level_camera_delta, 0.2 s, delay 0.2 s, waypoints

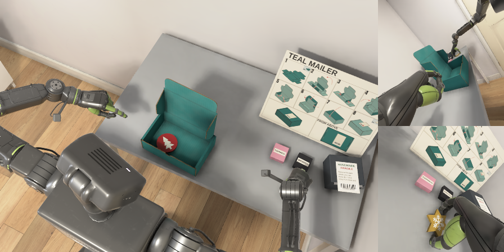R 397 1322 471, 5 100 -3, 58 0 81, 68, tips 15 5 125, 23 89 125, 6 88 125, -10 40 66, -22 39 59. L -272 1218 706, 47 88 -4, -88 47 6, 0, tips 33 -78 95, 29 -110 122, 5 -40 64, -10 -38 59, -22 -37 55. Base. Camera 2136, 1 88 48, 100 -1 0

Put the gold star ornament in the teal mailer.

R500500500499500501487t500507500i500491500m500491500r499500500l500500500 L500500501t500500501i499500500m500500500r500500500l500500500 B500500500
